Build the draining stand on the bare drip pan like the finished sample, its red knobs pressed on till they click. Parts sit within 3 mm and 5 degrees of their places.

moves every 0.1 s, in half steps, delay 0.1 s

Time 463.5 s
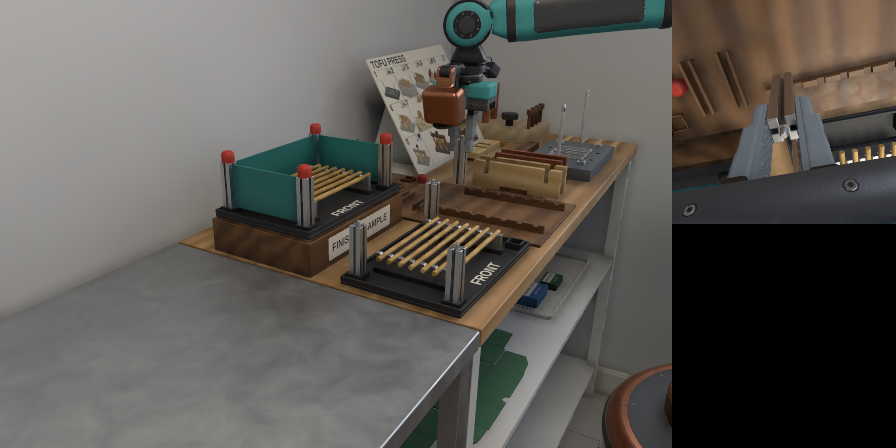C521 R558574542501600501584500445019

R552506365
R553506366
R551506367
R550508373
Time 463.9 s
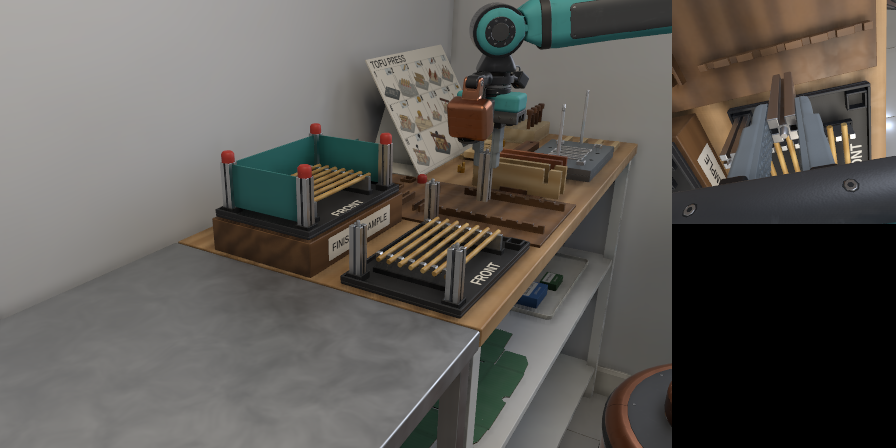C521 R566576521500600501583500444019

R544514389
R535522412
R523530441
R514532467
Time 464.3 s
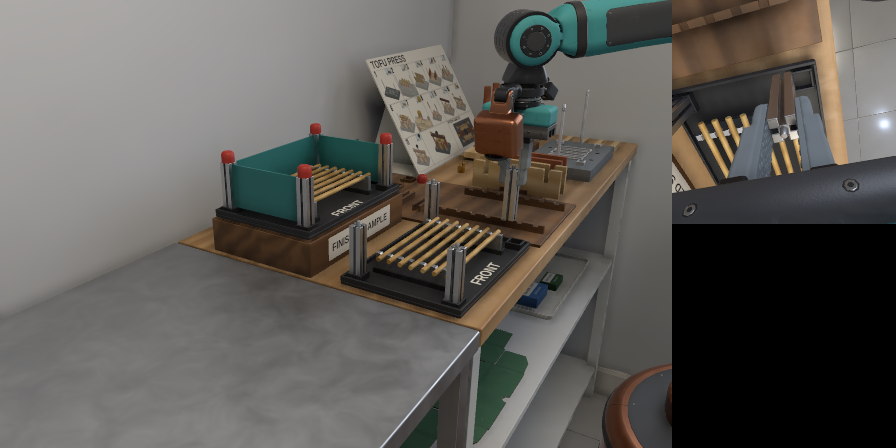C521 R573578503500600501583500445019

R507524486
hold
hold
hold
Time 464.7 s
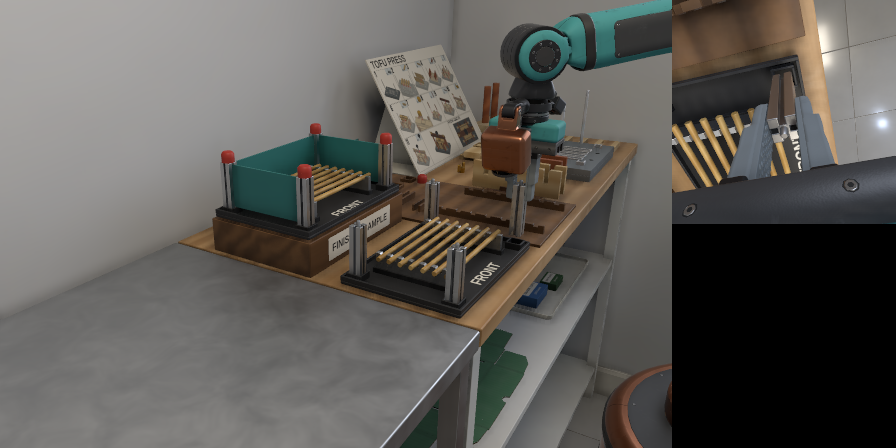C521 R574583499500600500583500444019

hold
R502504499
R502510499
R503518498
R503522498
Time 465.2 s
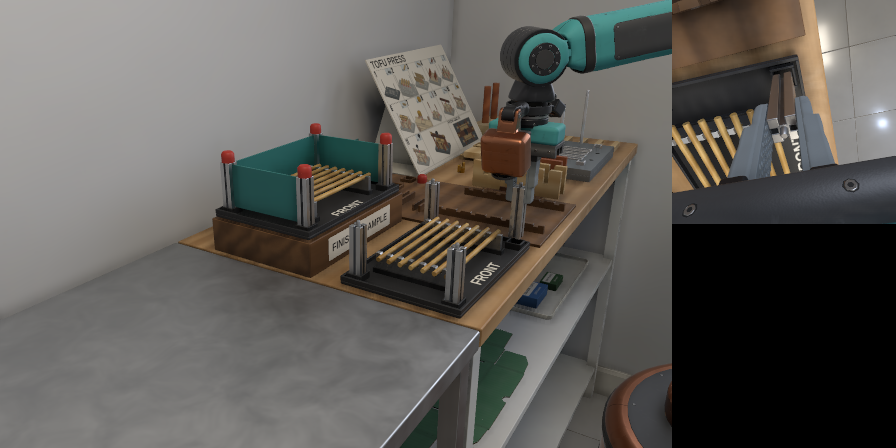C521 R574584499500600500583500444019

R504524499
R503522501
R502516499
hold
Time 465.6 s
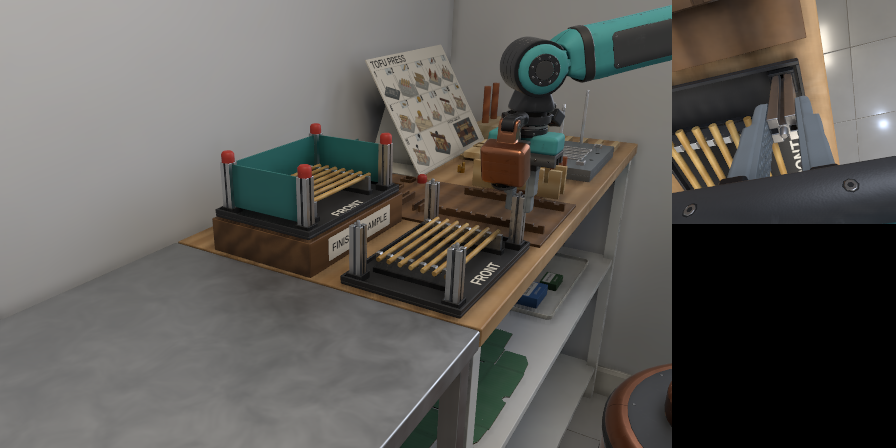C521 R574588499500600500583500444019

hold
R503500501
hold
hold
R503500501500502500513
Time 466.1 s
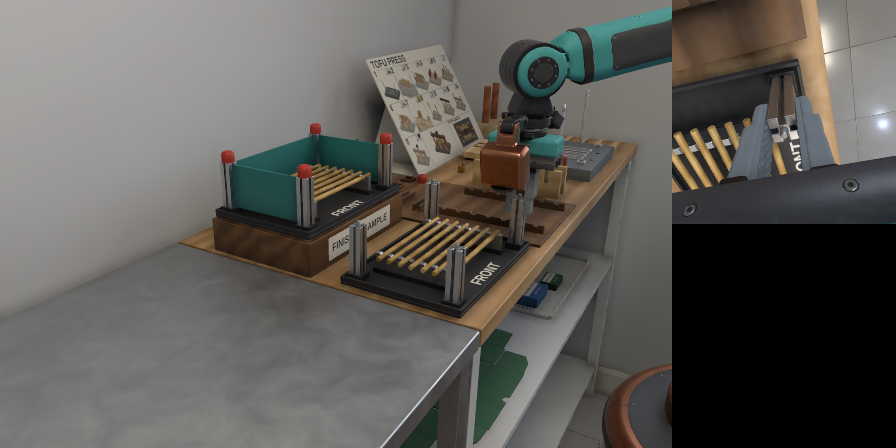C521 R574588499500600500583500444019

hold
hold
hold
R502488499
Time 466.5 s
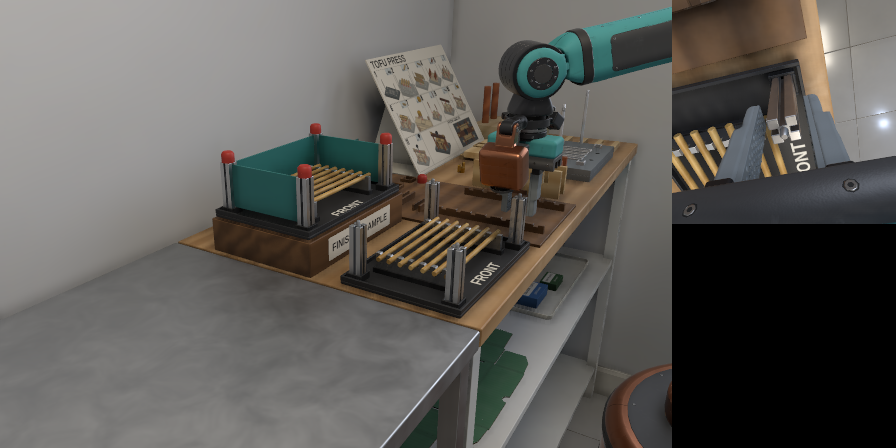C521 R574589499500600500583500444032

R502472499
R501448502
R501424504
R492418517
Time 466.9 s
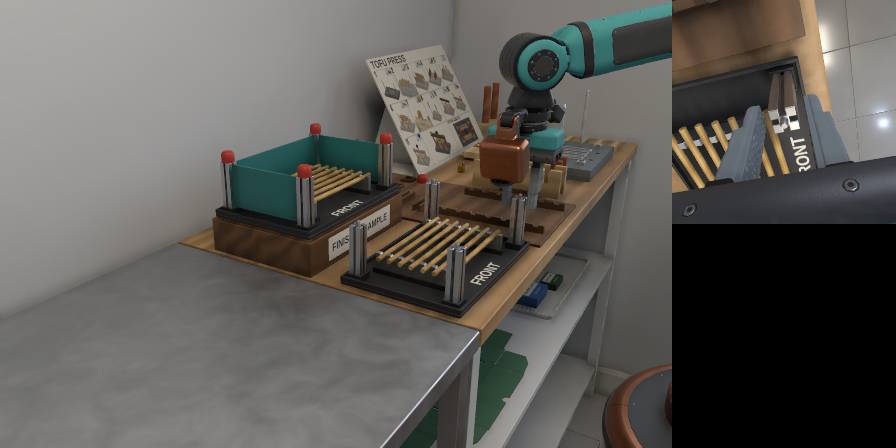C521 R574584499500600500583500444032

R479428533
R461450560500498500500
R442472585
R429486606500498500490
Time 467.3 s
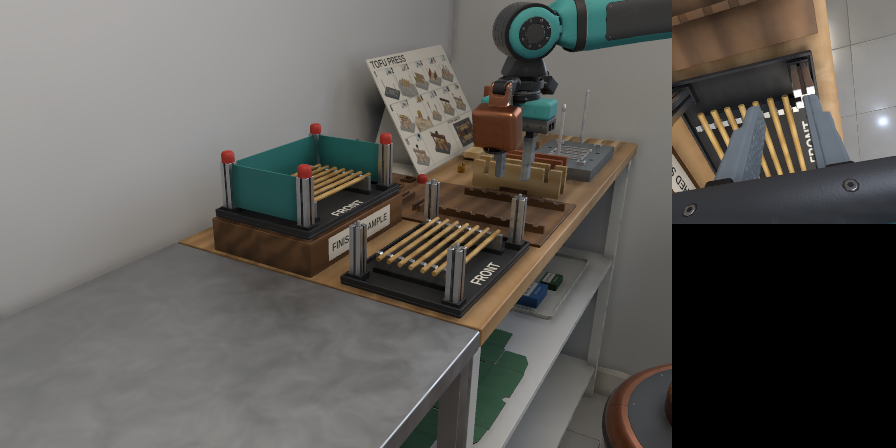C521 R570574505500600500583500444032

R420494618
R417496625
R417496627
R417498627
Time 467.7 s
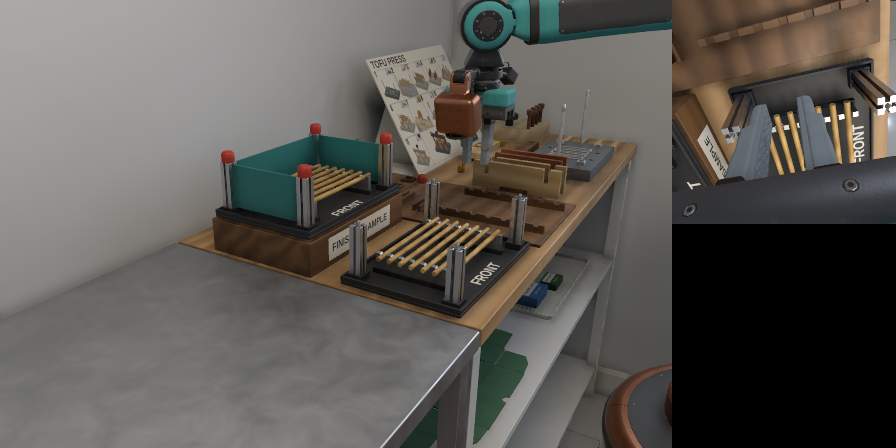C521 R557573522500600499583499445022

R417498627
R416498626
R416498626
R417498625
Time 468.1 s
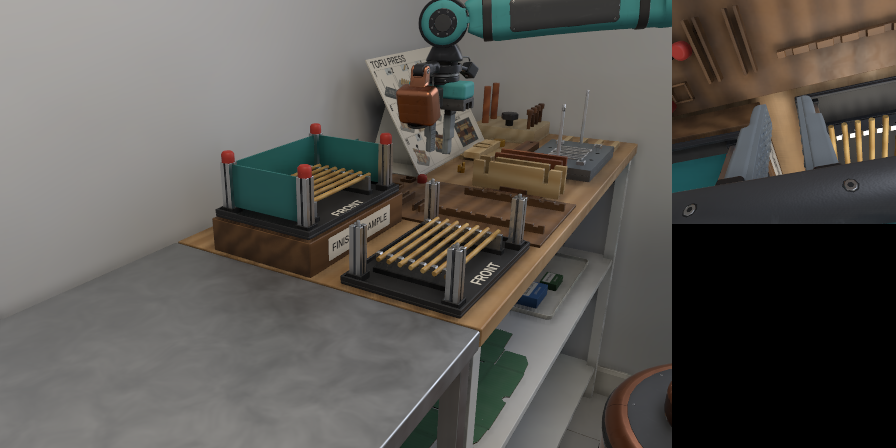C521 R544573542500600499583499445022

R418498626503498501500
R418498626
R415498626
R416500624
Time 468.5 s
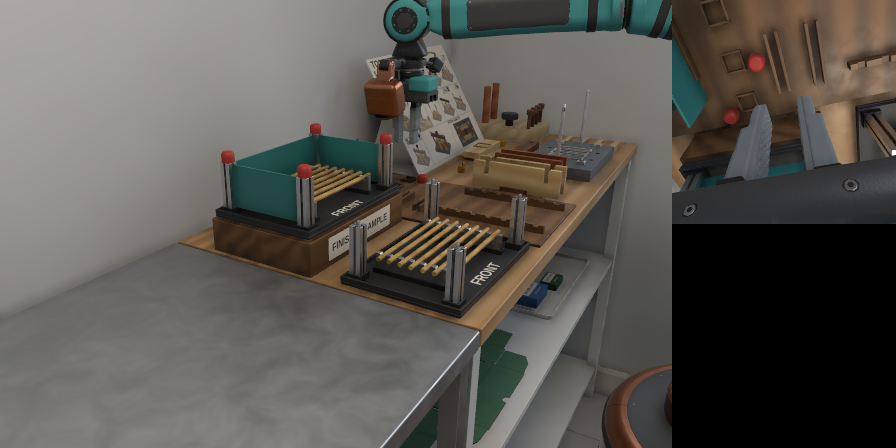C521 R531573562500600500584499445022

R419502622
R430514608
R444534589
R461548561
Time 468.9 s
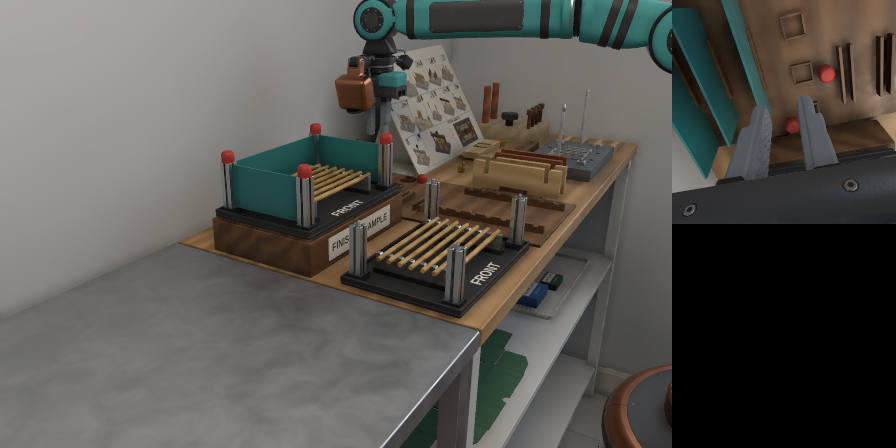C521 R518574580501600500584499445022

R478552536
R491542515
hold
hold
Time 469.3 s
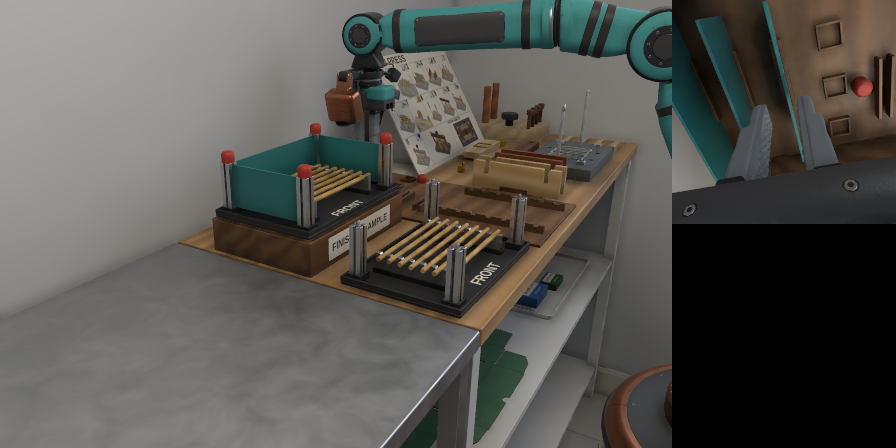C521 R514582586501600500584500445022

hold
hold
R503506501
R503518501
R503532501498500501500
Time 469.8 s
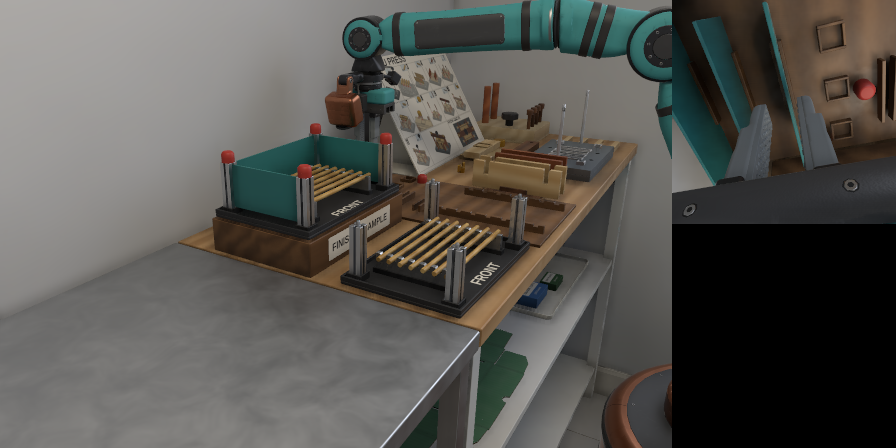C521 R514583586500600500584500445022

R503538501
R503538501
R503530501
R503518501
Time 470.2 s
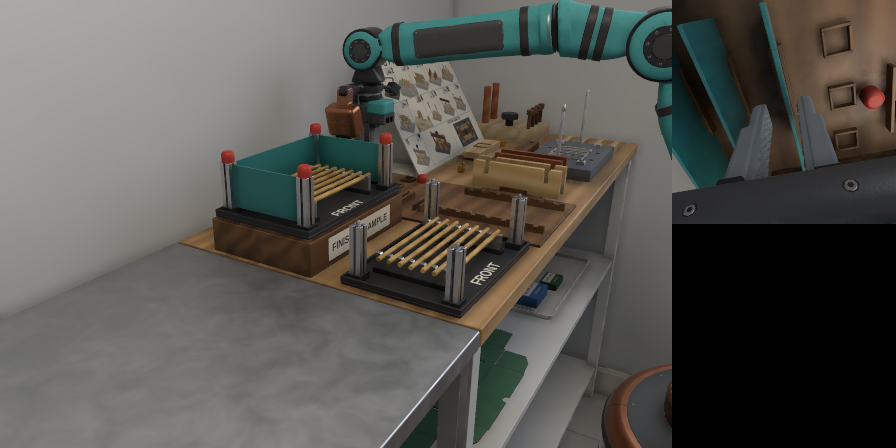C521 R514589586500600500584500445022

hold
hold
hold
R503498501501500502478
hold
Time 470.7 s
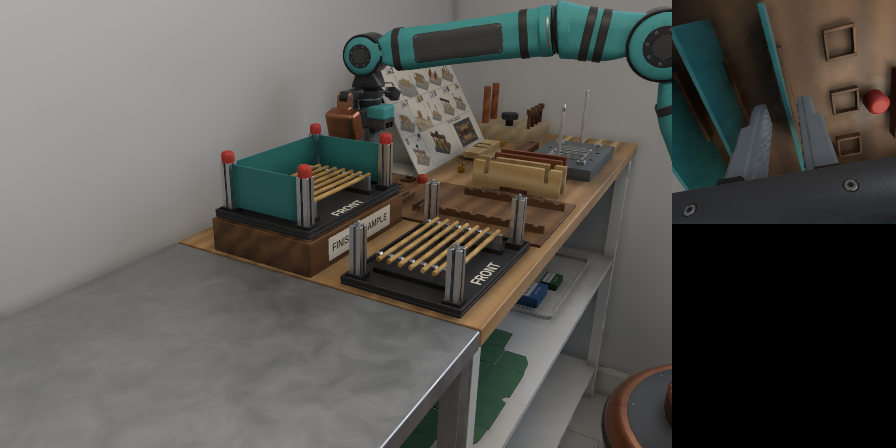C521 R514591586500600500584500445022

hold
hold
R502488499
R502472499
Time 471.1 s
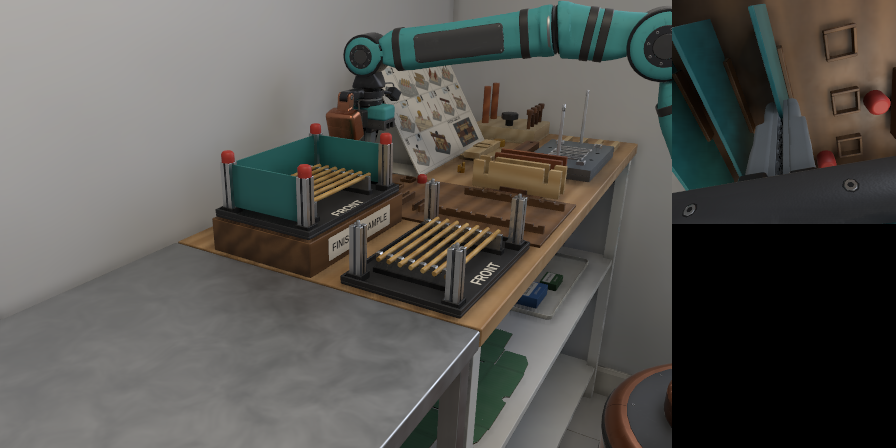C521 R514591586500600500584500445002

R502442499
R503410501
R503382501
R503362501
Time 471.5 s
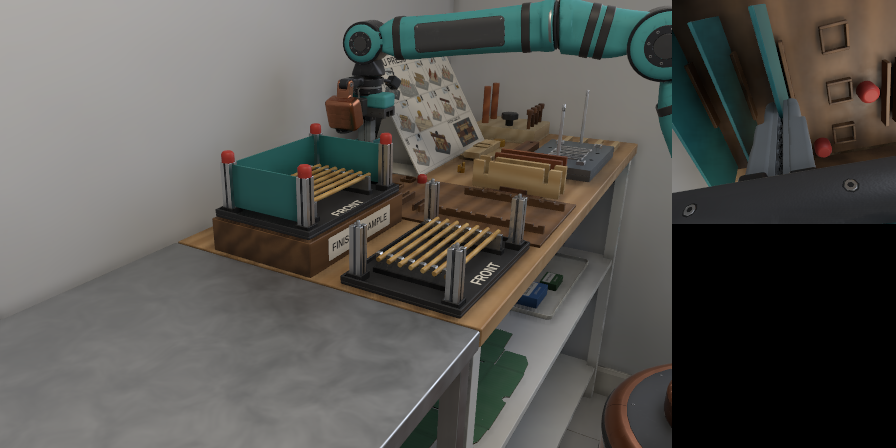C521 R513583586499600500584500445002

R503352501
R504348499
R505348497
R505348492500502500500
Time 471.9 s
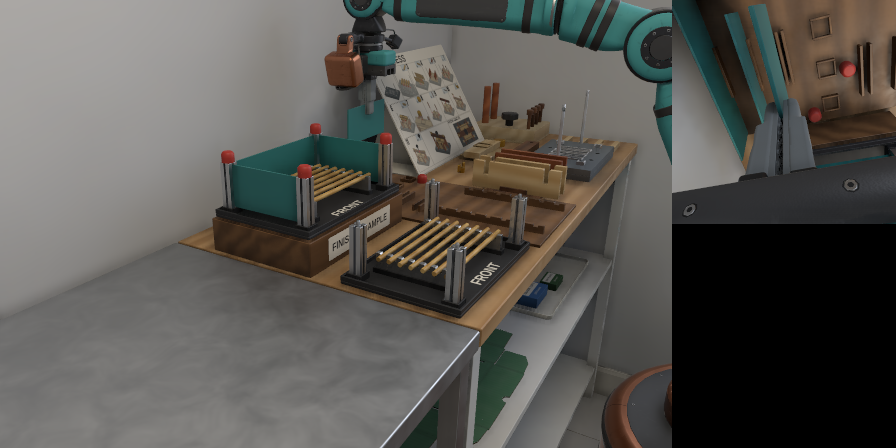C521 R514561586499600500584501445002

R505362478500508500500
R505382456500516500500
R509416427499526498500
R511450397499536498500
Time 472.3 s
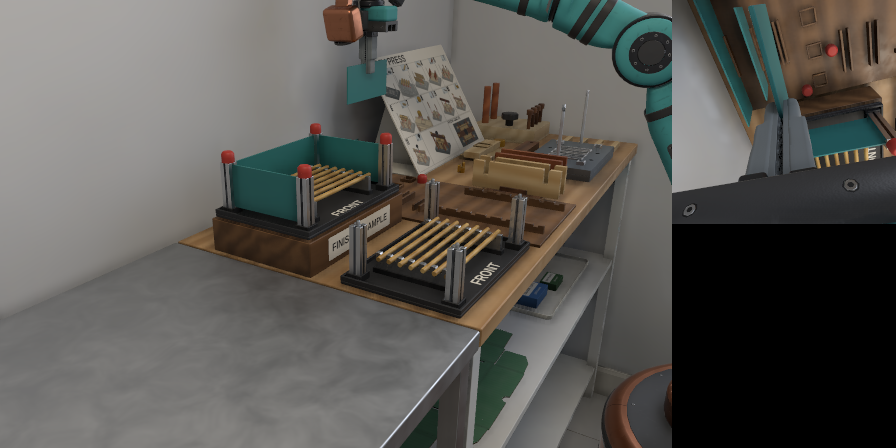C521 R514540583499600500581501441002

R512484376500544500500
R512506362500548500500
R513518356500550500500
R513526354499552501500
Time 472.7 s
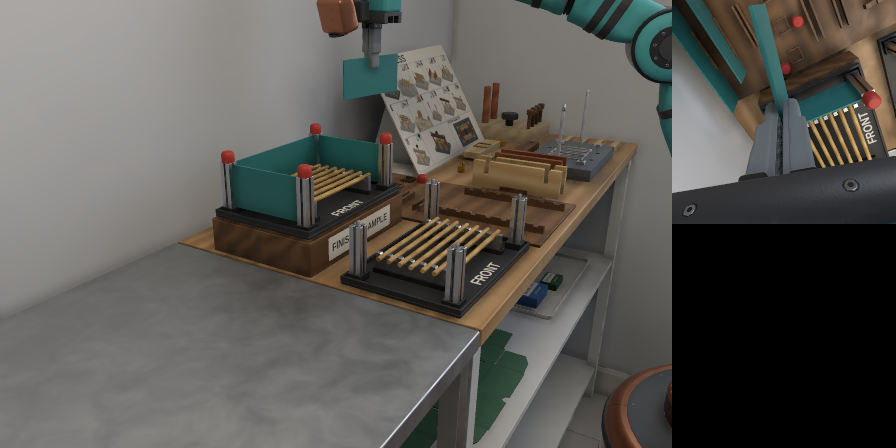C521 R515537564500600500565500424002

R513528354499552502500
R514528354499552502500
R515526353500552500500
R514526352500552500500
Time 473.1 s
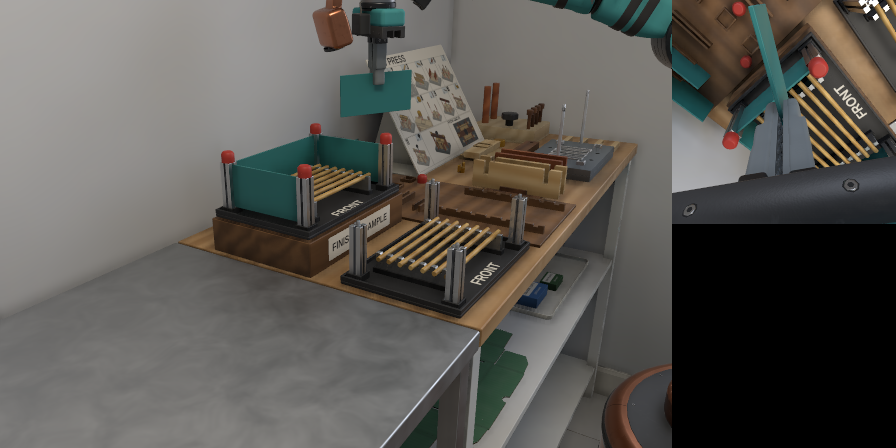C521 R517542541500600500542501409002

R513528354500552500500
R513528355497552501500
R513528355498552501500
R513528354498552502500
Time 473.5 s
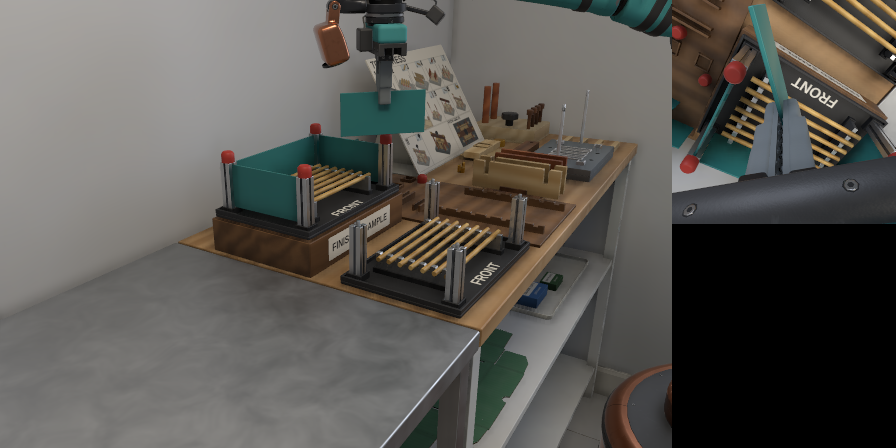C521 R518547518500600501515501401002

R513526352500552500500
R514526352500552500500
R514526354500552500500
R514528354498552500500
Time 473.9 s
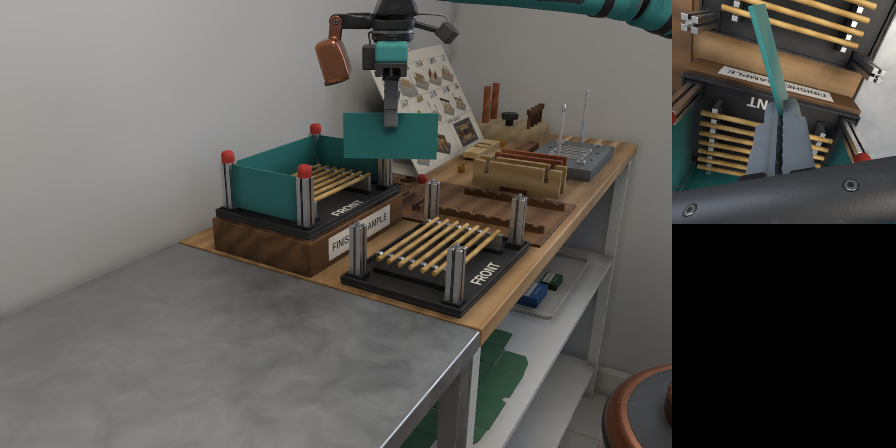C521 R520552495500600501487501401002

R514528354498552500500
R514526355498552500500
R514530365498548501500
R511534383498542501500
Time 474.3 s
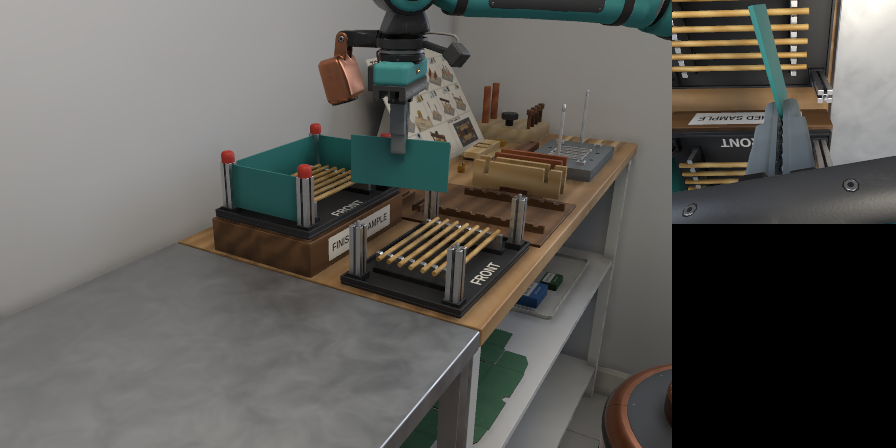C521 R521556473500600500460500409002

R509538413500530500500
R506540444500520500500
R506534471
hold
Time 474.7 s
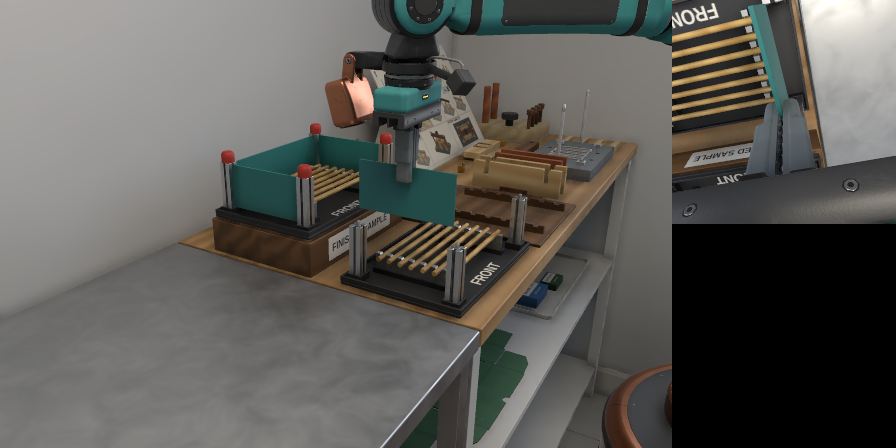C521 R522563459500600501445500416002

hold
R503500501
hold
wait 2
R503504501
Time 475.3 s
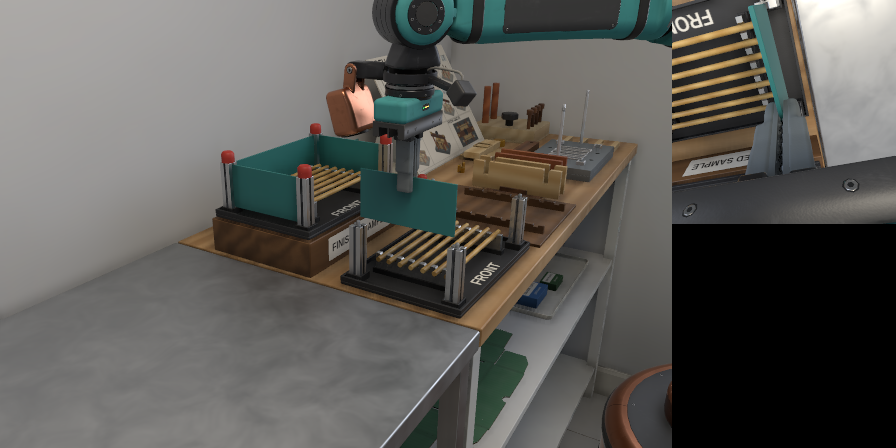C521 R522565458500600500444500417002

R503510498
R503518498
R503520498
R503522501
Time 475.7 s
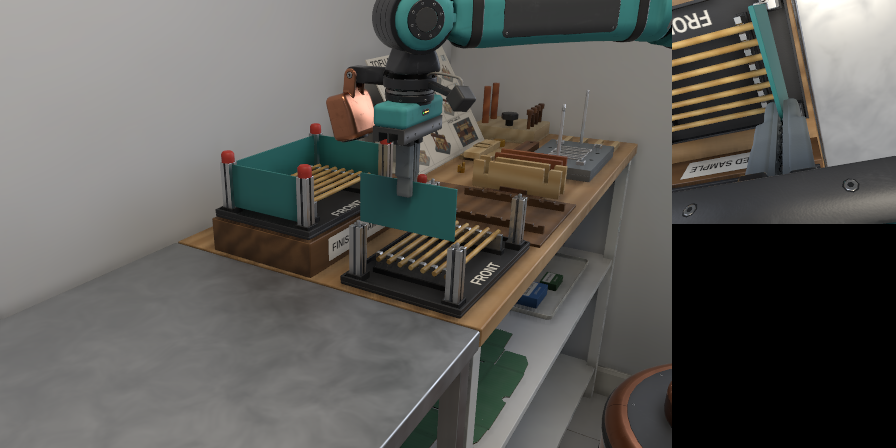C521 R522567458500600500444500417002

R503522501
hold
hold
hold
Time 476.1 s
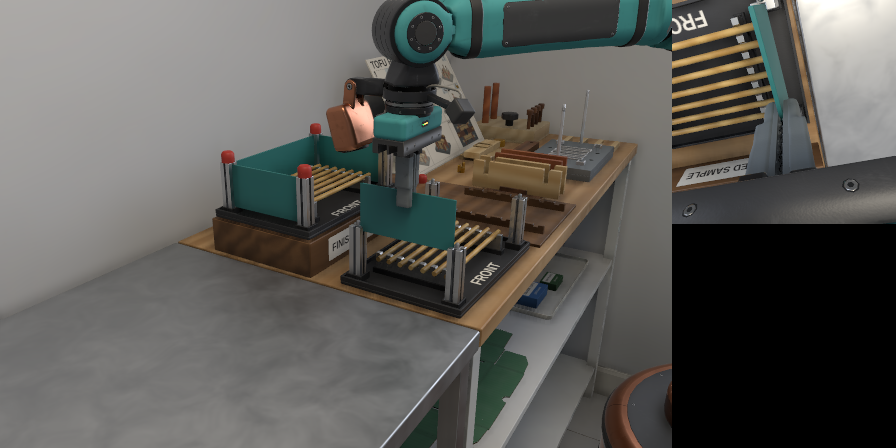C521 R522571458500600500444500417002

hold
R503510501
R503524501
R503544501
R503558501
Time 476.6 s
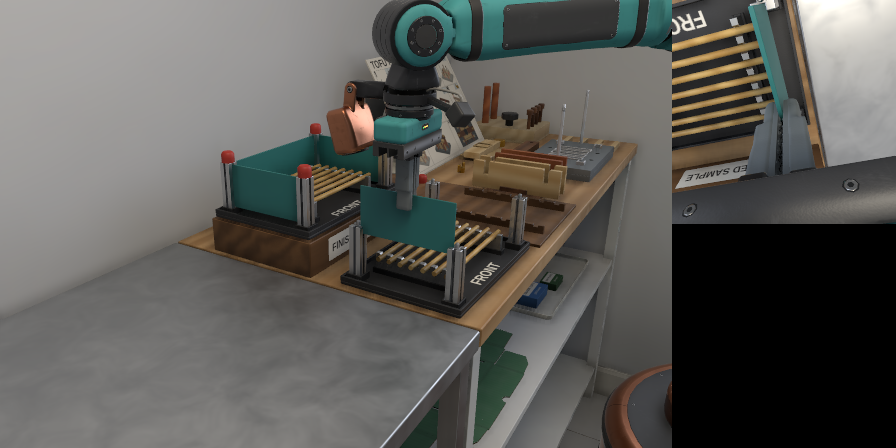C521 R522572458500600500444500417002

R504566499
R504566499
R504556499
R503544501
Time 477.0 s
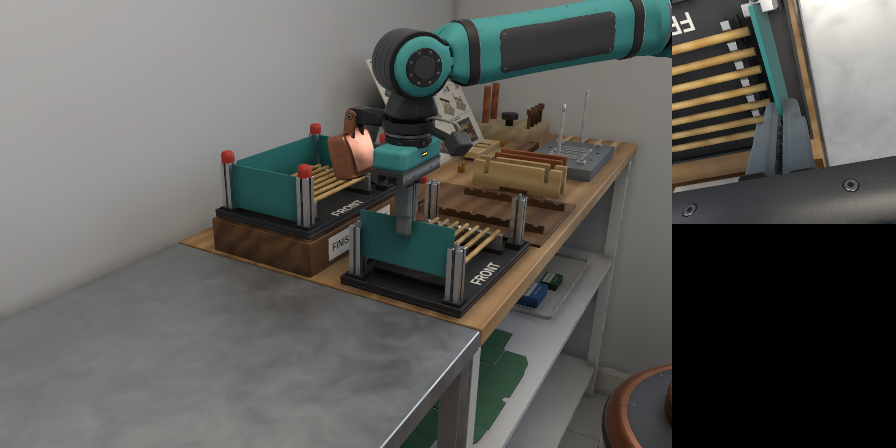C521 R523582458500600500444500417002

R503526501
hold
hold
hold
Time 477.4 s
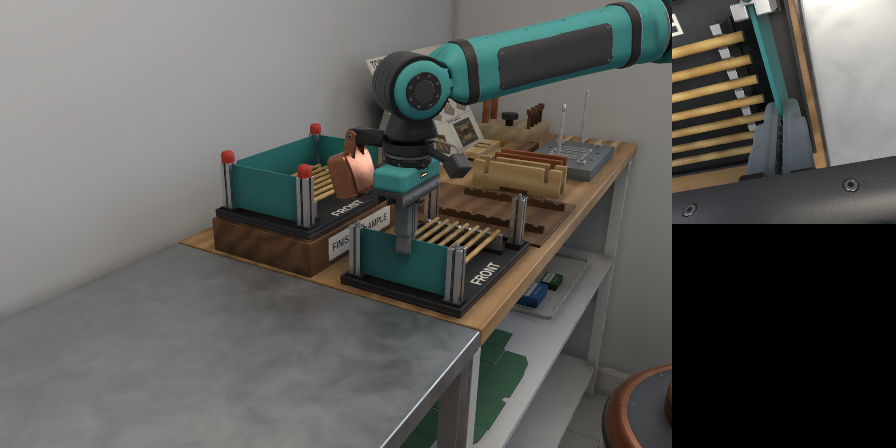C521 R523588458500600500444500417002

R502498499500500500512
hold
hold
R503498501
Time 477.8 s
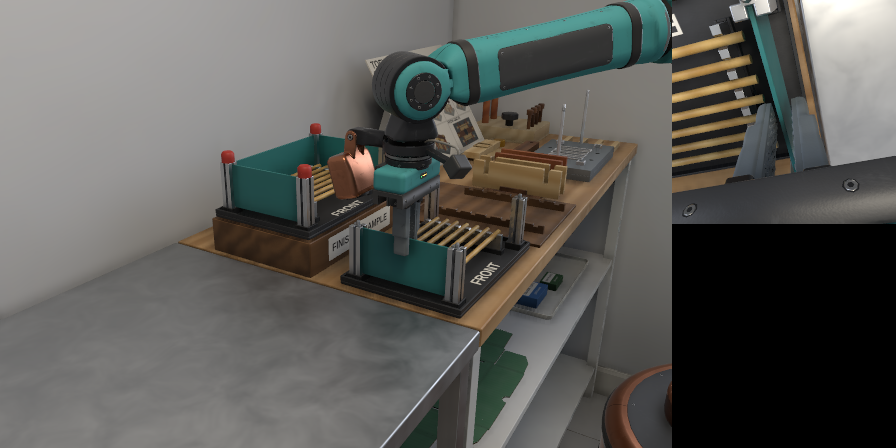C521 R523588458500600500444500417014

R503488501
R503472501
R503450505498502501508
R501428512498504501500
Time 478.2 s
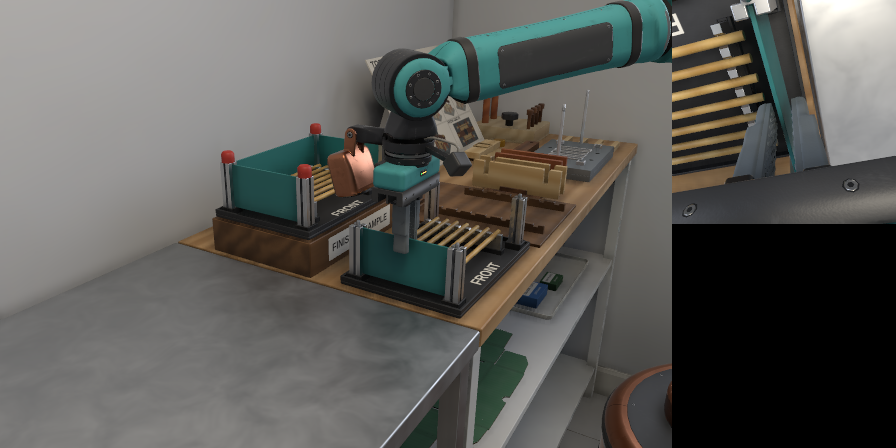C521 R523586458500600500444500417014

R498422533500510500500
R493428561500520500500
R490442590500530500500
R487452617500538500500
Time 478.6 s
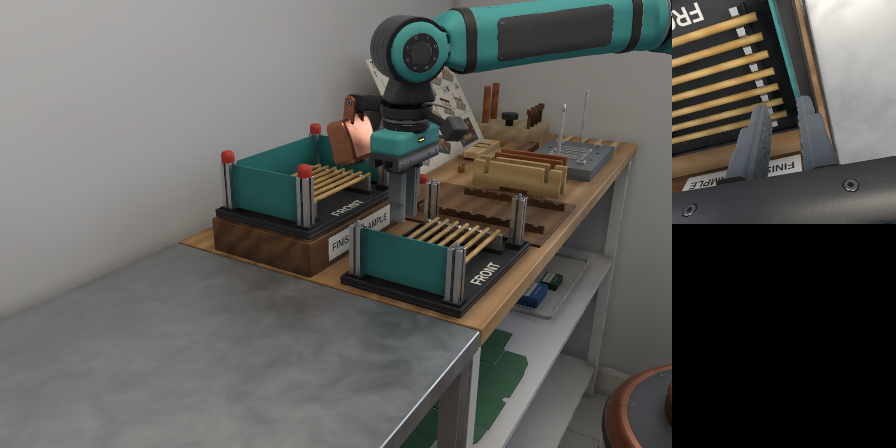C521 R522576464500600500439500421022

R484460633500544500500
R484462641500546500500
R483464643500548500500
R482462643502548501500
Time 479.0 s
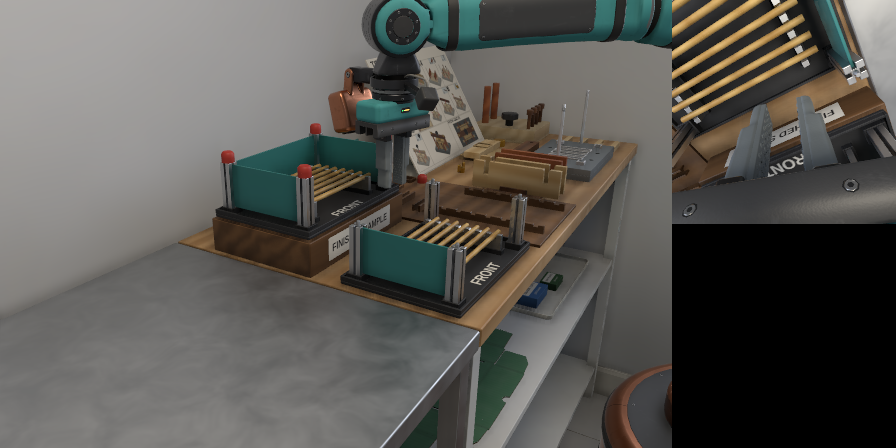C521 R519570484500600499422499437022

R484464643503548500500
R482464644503546499500
R482464644500546500500
R483464643500546500500
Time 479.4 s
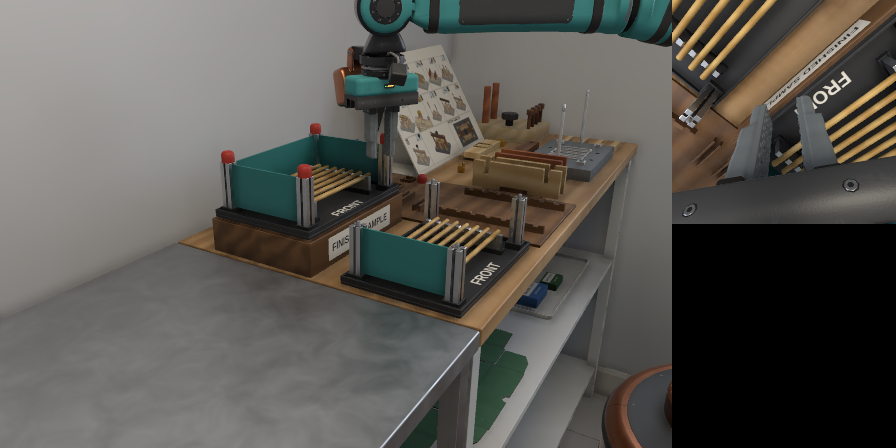C521 R516564506500600500409500459022

R483464645500548500500
R483464642502548501500
R482464642502548501500
R483464644502546500500
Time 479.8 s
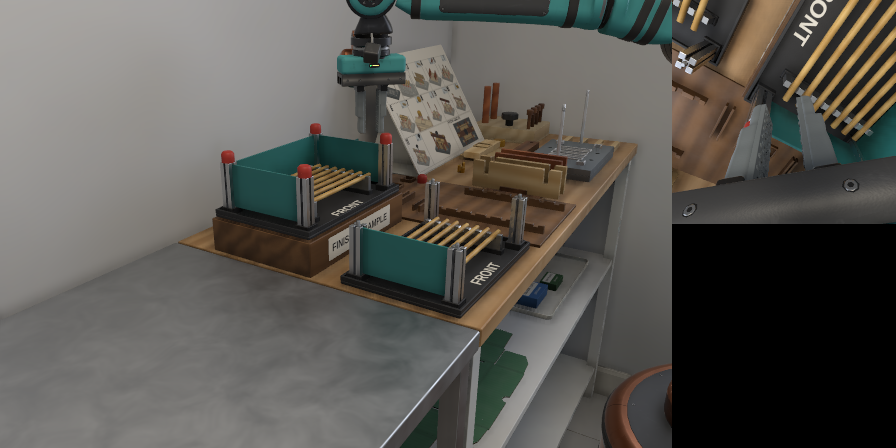C521 R512559528500600499401500483022

R483464643502546500500
R482466643502546500500
R483464644500548500500
R484464643500548500500
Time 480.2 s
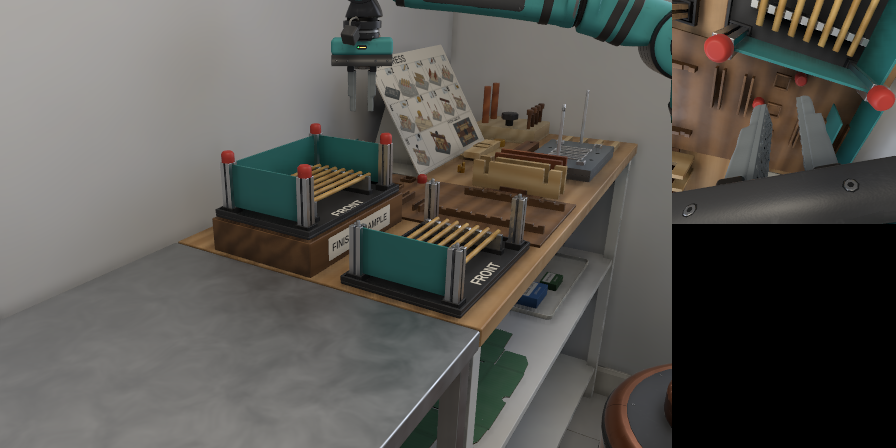C521 R509554551500600500400500509022

R485464645500548500500
R484466643502546500500
R484476638502546500500
R484494631502542499500
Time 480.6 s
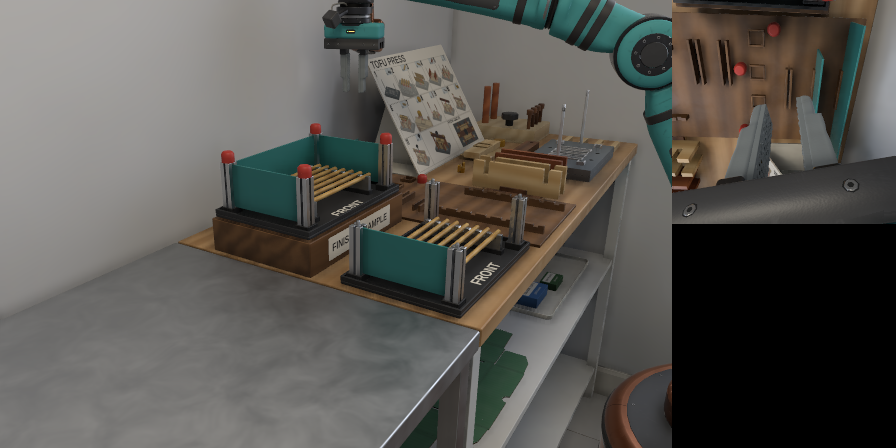C521 R506549573500600500406500534022

R486524613500536500500
R490560588500528500500
R495592559500520500500
R500618532
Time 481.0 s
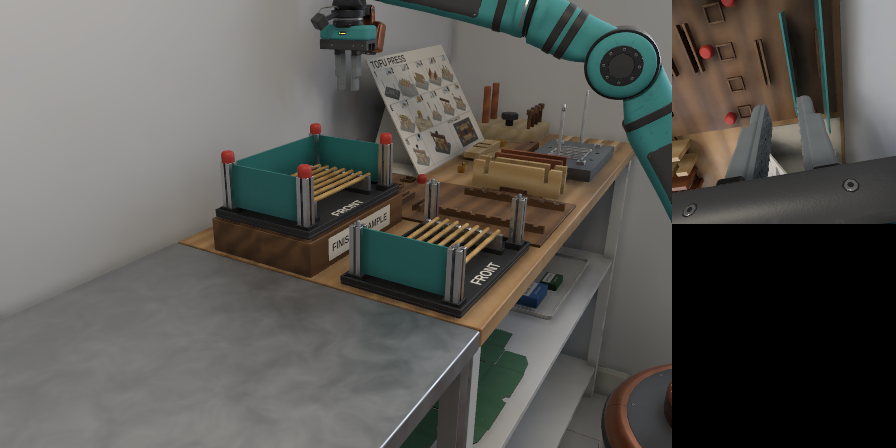C521 R503553590500600500414500551022

R502628515
R503628505
R503612501
R503586501
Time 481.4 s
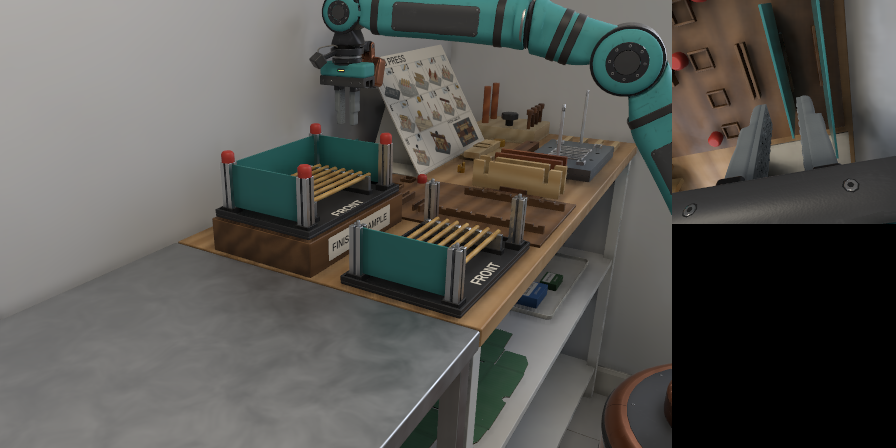C521 R503573593500600500416500554022

R504554500
R504526500
hold
hold
